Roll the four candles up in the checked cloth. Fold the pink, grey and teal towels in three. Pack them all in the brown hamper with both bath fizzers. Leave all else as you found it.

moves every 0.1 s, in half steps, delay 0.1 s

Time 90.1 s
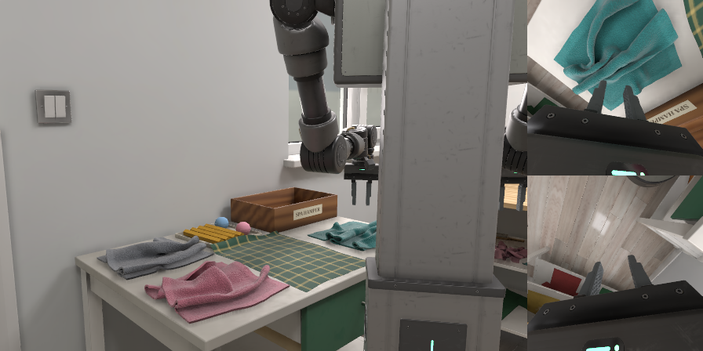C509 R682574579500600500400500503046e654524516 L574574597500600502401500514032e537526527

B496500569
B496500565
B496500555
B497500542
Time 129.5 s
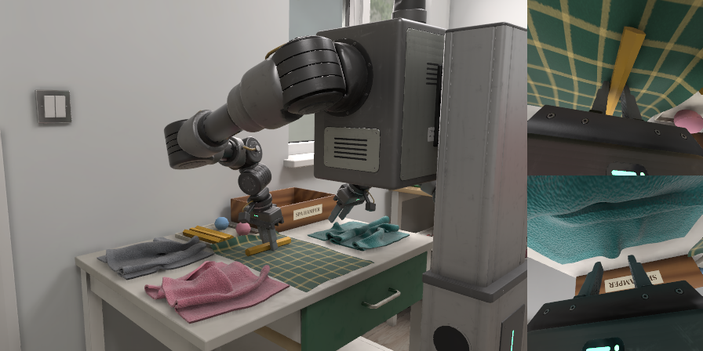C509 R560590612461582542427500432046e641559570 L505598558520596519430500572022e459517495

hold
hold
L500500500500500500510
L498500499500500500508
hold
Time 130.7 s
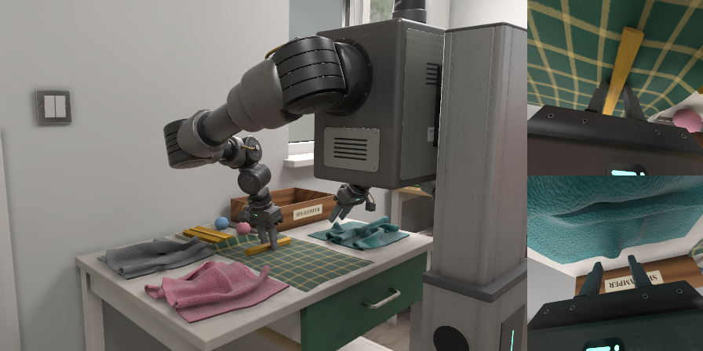C509 R560590612461582542427500432046e641559570 L505597558520596519430500572030e459517495

L499462497
L495466502500496500500
L491472507500492500500
L483476515500482500500
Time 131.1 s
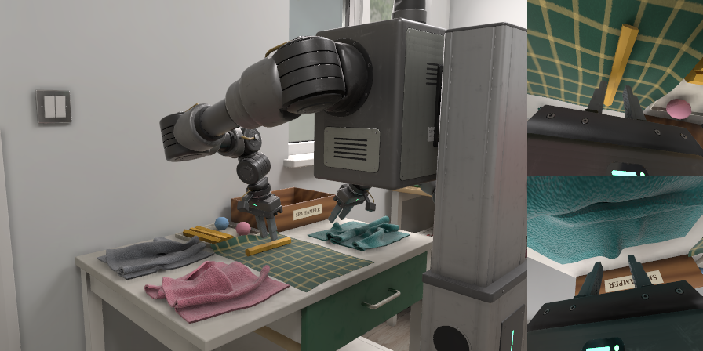C509 R560590612461582542427500432046e641559570 L504590558519596520429500570030e457513495

L476476523500474500500
L468480530500466500500
L465482533500462500500
L463488533500460500500
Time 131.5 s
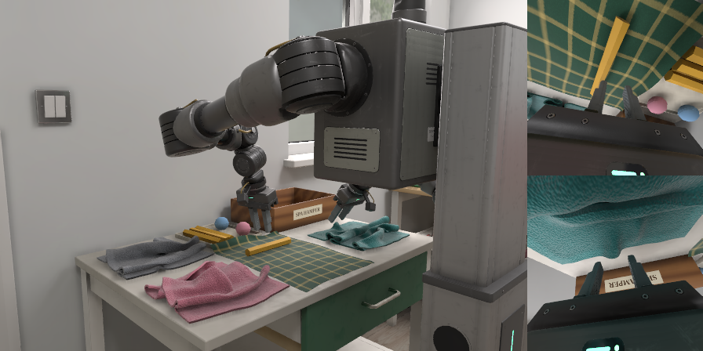C509 R560590612461582542427500432046e641559570 L499585563515596523417500555030e457510496

L464490531500460500500
L465494527500462500500
L469496524500464500500
L470500520500466500500
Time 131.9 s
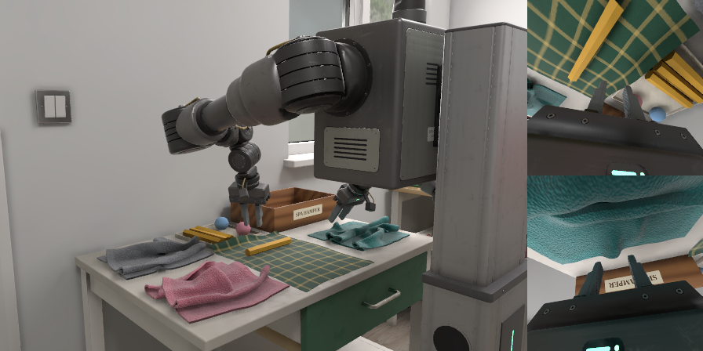C509 R560590612461582542427500432046e641559570 L491583569508596526405500530030e458509497

L471500518500466500500
L470500516502466501500
L470500516502464501500
L471500514500464500500
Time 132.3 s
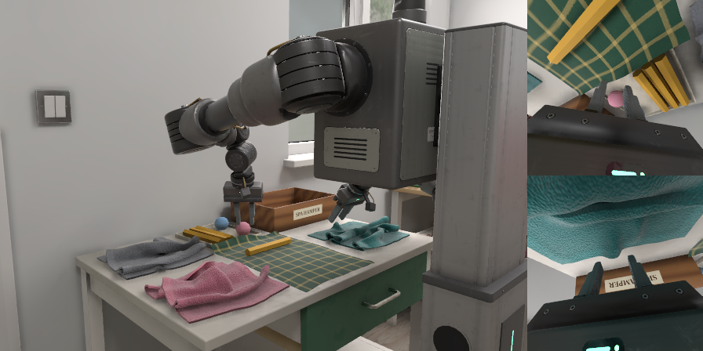C509 R560590612461582542427500432046e641559570 L485583573502596528400500506030e460509499

L471500512500464500500
L471500512500464500500
L473500513500466500500
L471498512500466500500
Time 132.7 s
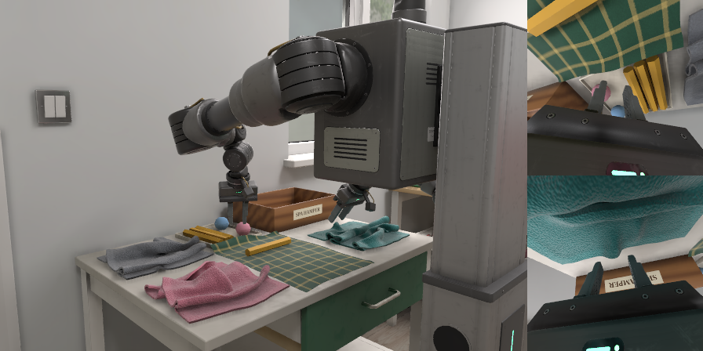C509 R560590612461582542427500432046e641559570 L479583575495596527402501480030e462509500

L470498511499466502500
L472500510499466502500
L474500511502468501500
L474500511502470501500
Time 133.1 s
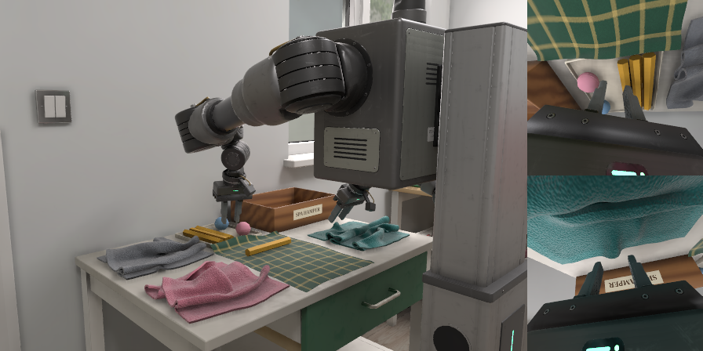C509 R560590612461582542427500432046e641559570 L473583578488596525410500457030e465509503

L473500513500472500500
L473500513500472500500
L473500513500474500500
L474500516500478500500
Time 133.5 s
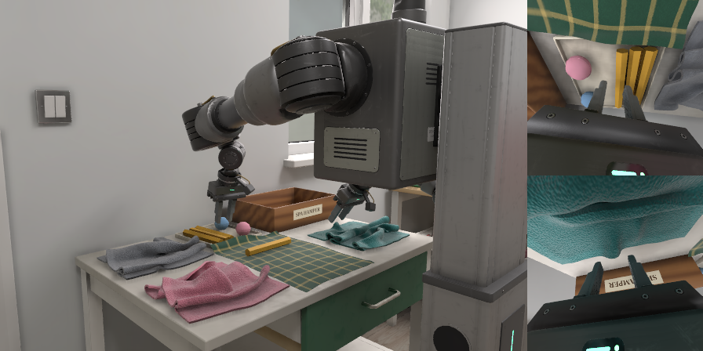C509 R560590612461582542427500432046e641559570 L468584580484596522421500439030e469508506

L475504518500480500500
L479516520500482500500
L481526520499486502500
L484528519501490503500
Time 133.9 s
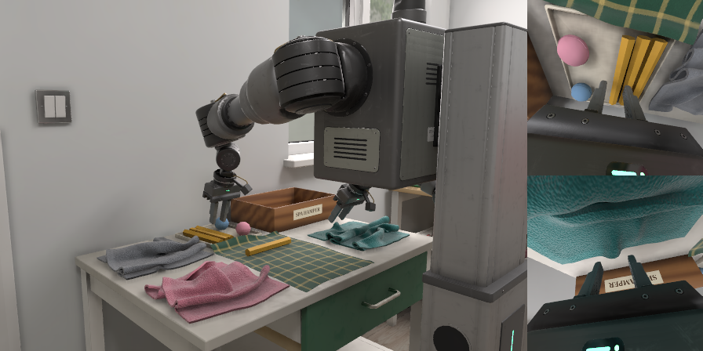C509 R560590612461582542427500432046e641559570 L463586584481596519430500429030e476506511

L488522513502492501500
L493512506
L497504501
hold
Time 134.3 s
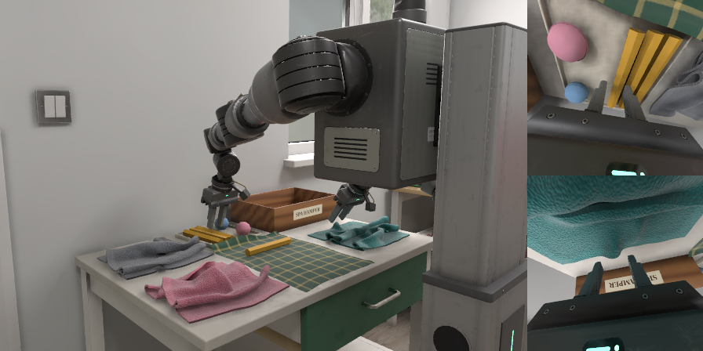C509 R560590612461582542427500432046e641559570 L461590586480596519433501426030e487506516

hold
hold
L499504504
L499512504499500502500
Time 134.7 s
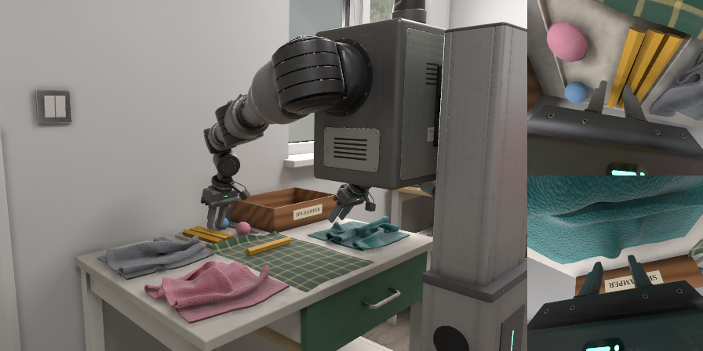C509 R560590612461582542427500432046e641559570 L461590587480596519433501426030e486506516

L501512503
L502508501
L505506504
L507504505e487508495
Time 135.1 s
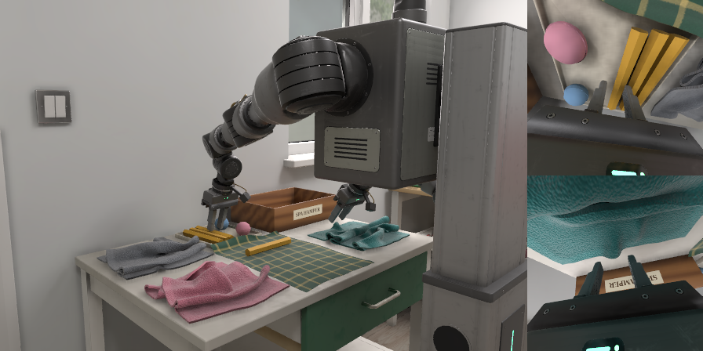C509 R560590612461582542427500432046e641559570 L461592587479596519433500426030e491506518

L508500507e484510491
Le486508492
L498502499e486510492
L496506494e482512491
